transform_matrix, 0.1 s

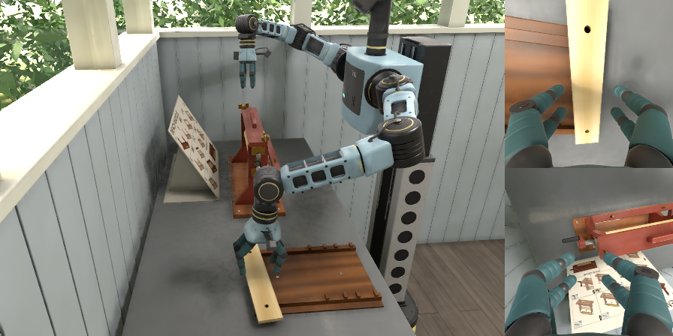R 446 -257 324, 0 18 -98, 14 97 18, 38, tips 18 -27 131, 19 27 131, -19 27 131, -19 -27 131. L 477 503 66, 10 1 -100, 99 12 10, 67, tips 19 41 131, 19 -42 131, -19 -42 131, -19 42 131. Base. Camera 552 1272 705, -7 -90 -44, -100 8 0
right matrix: -0.990 0.141 -0.001 0.446 0.138 0.973 0.183 -0.257 0.026 0.181 -0.983 0.324; gripper: 0.038; thumb: 0.018 -0.027 0.131; index: 0.019 0.027 0.131; middle: -0.019 0.027 0.131; ring: -0.019 -0.027 0.131
left matrix: -0.117 0.988 0.098 0.477 0.993 0.117 0.014 0.503 0.002 0.099 -0.995 0.066; gripper: 0.067; thumb: 0.019 0.041 0.131; index: 0.019 -0.042 0.131; middle: -0.019 -0.042 0.131; ring: -0.019 0.042 0.131
base: 0.000 0.000 0.000

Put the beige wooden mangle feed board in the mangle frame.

right matrix: -1.000 -0.009 0.007 0.446 -0.009 1.000 0.029 -0.255 -0.007 0.029 -1.000 0.321; gripper: 0.037; thumb: 0.019 -0.027 0.131
left matrix: -0.117 0.988 0.098 0.477 0.993 0.116 0.013 0.503 0.002 0.099 -0.995 0.066; gripper: 0.068; thumb: 0.019 0.042 0.131
